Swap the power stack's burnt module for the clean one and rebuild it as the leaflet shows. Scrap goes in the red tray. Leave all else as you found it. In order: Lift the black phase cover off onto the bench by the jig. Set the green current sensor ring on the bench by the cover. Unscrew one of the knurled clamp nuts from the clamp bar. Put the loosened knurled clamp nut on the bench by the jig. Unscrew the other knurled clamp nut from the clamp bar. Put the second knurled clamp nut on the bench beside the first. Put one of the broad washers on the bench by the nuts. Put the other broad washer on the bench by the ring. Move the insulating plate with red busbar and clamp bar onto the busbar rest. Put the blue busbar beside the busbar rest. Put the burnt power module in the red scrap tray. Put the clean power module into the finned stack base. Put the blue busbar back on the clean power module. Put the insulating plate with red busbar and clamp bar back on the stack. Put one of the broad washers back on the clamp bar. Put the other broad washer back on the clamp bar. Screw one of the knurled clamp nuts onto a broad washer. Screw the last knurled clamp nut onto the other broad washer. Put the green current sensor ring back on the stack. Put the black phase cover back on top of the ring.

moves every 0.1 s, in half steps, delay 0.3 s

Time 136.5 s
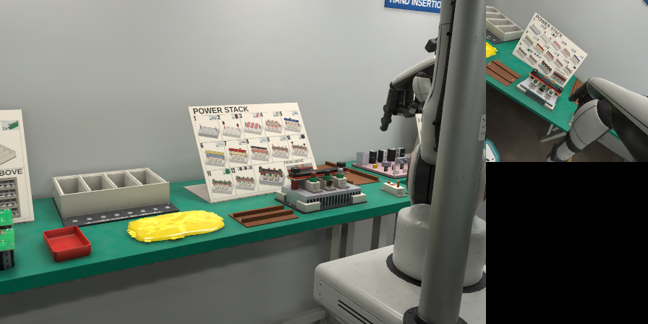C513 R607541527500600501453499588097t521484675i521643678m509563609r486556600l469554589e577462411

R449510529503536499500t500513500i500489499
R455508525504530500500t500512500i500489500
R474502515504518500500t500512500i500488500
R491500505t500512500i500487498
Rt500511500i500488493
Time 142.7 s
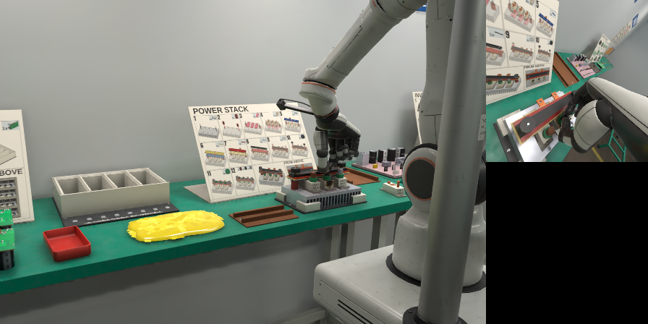C513 R563577552503600504557495582000t524552655i526581658m509562605r486557594l470556585e583460440

Rt500504499m500500495r500500496l501501496
Rm500500496r500500496
Rm500500496r500501496l500501497
Rm500500496r500501496l500501497
R502492501m500500496r500501496l500501497
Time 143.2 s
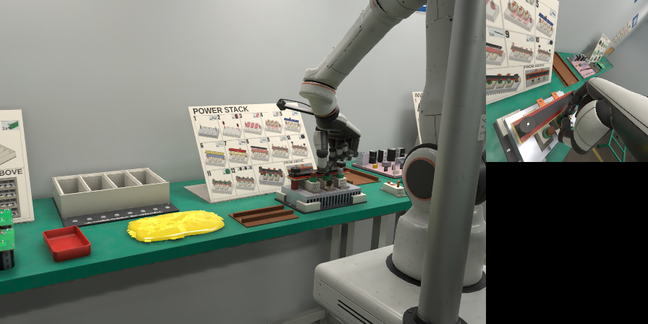C513 R563578552503600504557495582000t525551654i526581657m509561598r486557588l470557579e583460440

R502478501t501504498m500501496r499501497l500501497
R500466500
R500462500i500496498m500502498r499502498l500501498
R513466501500494500500
R530466506499486502500
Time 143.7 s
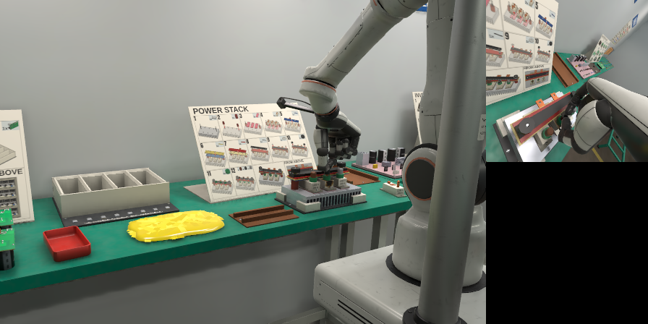C513 R563576552503600504557496582000t524551655i526581657m509562591r486558582l469558574e584460439

R552474510499474502500r500502499
R568490514499464502500
R576500516499460502500
R564498513502468501500
R552498510503476499500
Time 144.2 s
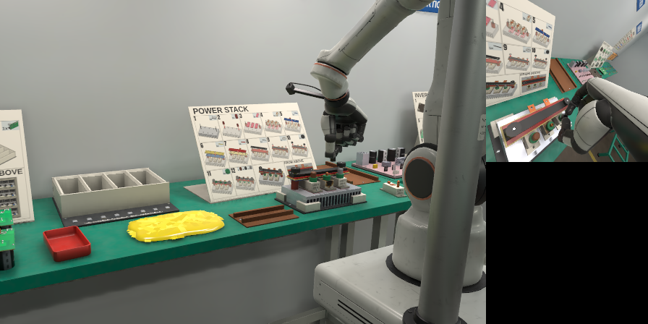C513 R569567553502600504548496588000t525551654i526581656m509563589r486560580l469559572e587460432

R542498508503480499500
R539498509502480501500
R540500508500480500500
R540508508500480500500
R536518508502482501500
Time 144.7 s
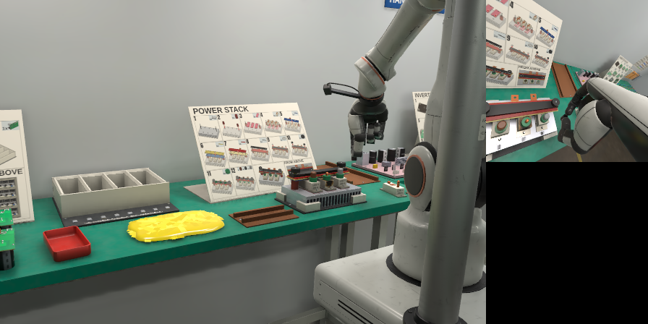C513 R585567557500600504520496598000t525551654i526581656m509563589r486561579l469559572e588460429

R536524506502482501500
R536526506500482500500
R530546506500484500500
R524568505503488499500
R516580502502492501500
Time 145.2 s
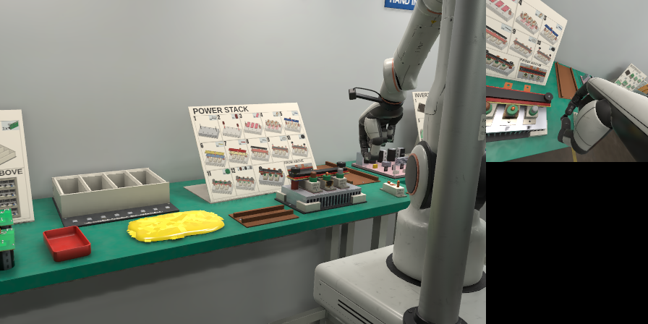C513 R595570560499600504502496600000t525551654i526581656m509563589r486561579l469559572e588460433

R508576501502496501500
R503570499
R500556496
R500544496
R499526497
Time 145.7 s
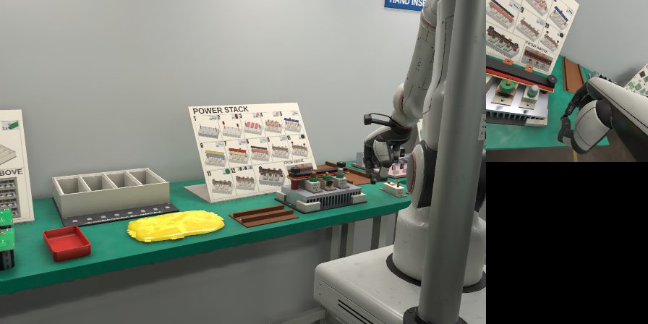C513 R601588561499600504491496600000t525551654i526581656m509563589r486561579l469559572e592461447

R498514499
hold
hold
hold
hold
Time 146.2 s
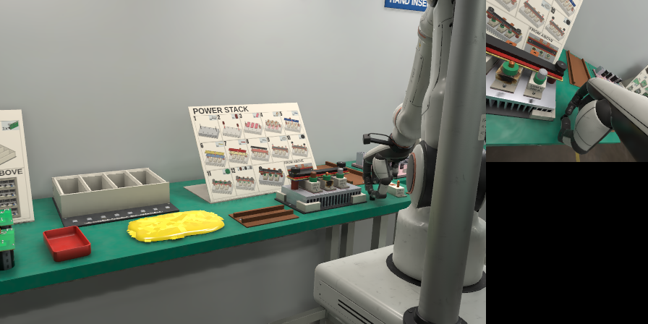C513 R601598561499600504492496600000t525551654i526581656m509563589r486561579l469559572e594463455

hold
Rt500503499i500497499
R500500500t500501500i500499500
Rt500499500i500501500
R499500497t500498500i500502500
R499500497t500497500i500503500
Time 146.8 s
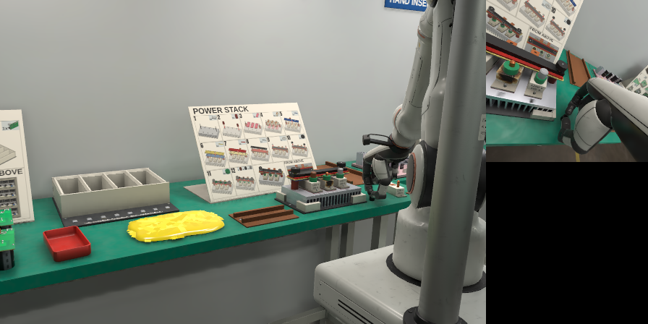C513 R601598561499600504492495600000t525551654i526581657m509563589r486561579l469559572e594463455

Rt500496500i499504500m500499506r500499502l500499502
Rm500499508r500495505l501496504
Rm500500509r500497508l500499506
R500488500t500497500i500503500m500500503r500499505l501499504
R500468500m500500503r500500503l501499507
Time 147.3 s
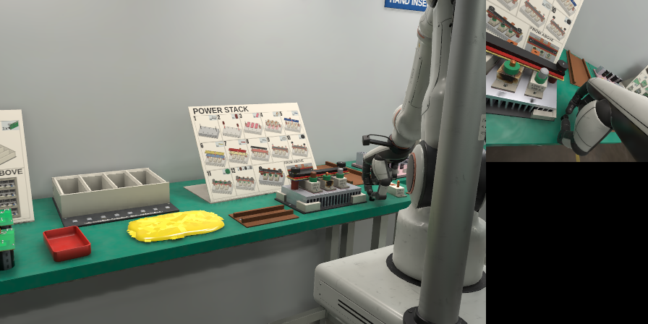C513 R601599561499600504492495600005t525548655i525585657m509563593r486560581l469559573e594463455

R498450499m500500503r500500503
R496440498l501499505
R496434498498502499500m500500503r500500503
R491434496498506499500m500500503r500500503
R481438494498510499500m500500503r500500503
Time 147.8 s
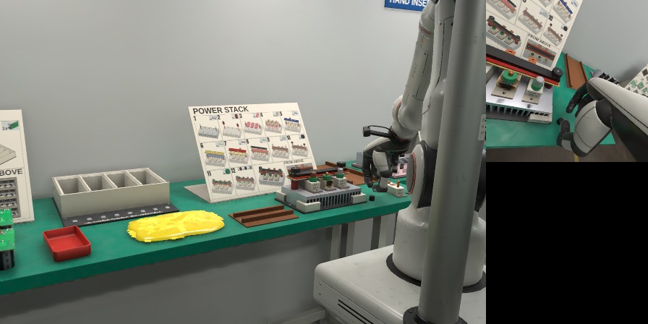C513 R601591561499600505492495600010t525544654i525589657m509562601r486557589l470555583e593462451

R476442495500512500500m500500502
R474450494500514500500
R471470492498516499500m500500501
R469486492498516499500
R467492491500518500500
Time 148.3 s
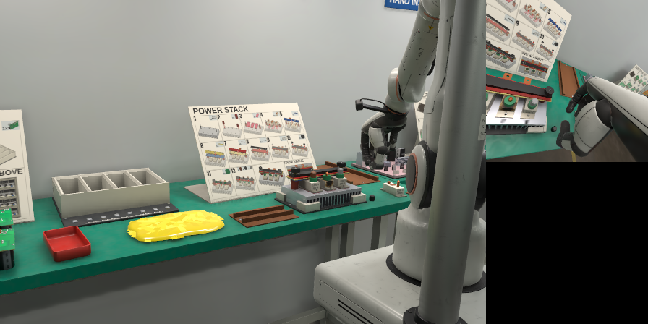C513 R596574560500600505500495600010t525544654i525589657m509562605r486557593l470555584e589460437

R467492491500518500500
R464492492498518499500
R461496491498520499500
R456498491500522500500
R454500490500524500500
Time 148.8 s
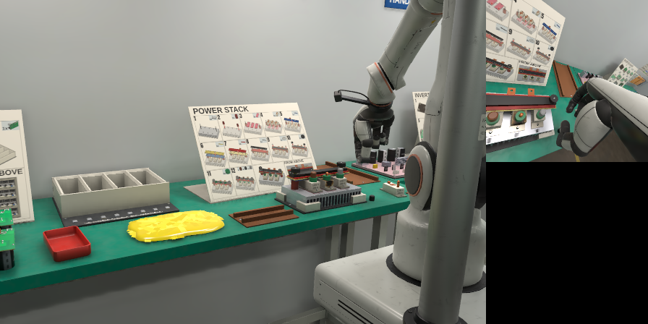C513 R587570558500600504516496599010t525544654i525589657m509562605r486557593l470555584e588460431

R453500489500526500500
R443500486500530500500
R427502483500538500500
R432510486500534500500
R461522491498520499500
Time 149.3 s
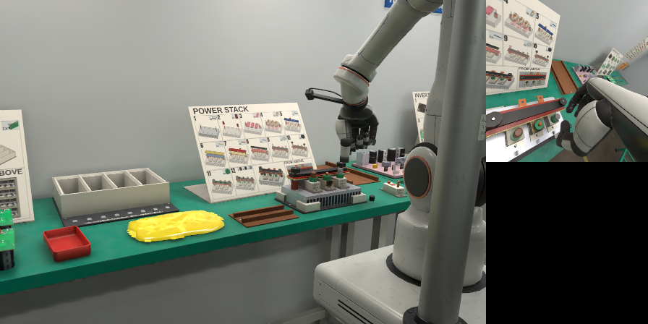C513 R575570555501600504539495592010t525544654i525589657m509562605r486557593l470555584e588460431

R486522497497508501500
R498512499
R501502498
hold
hold
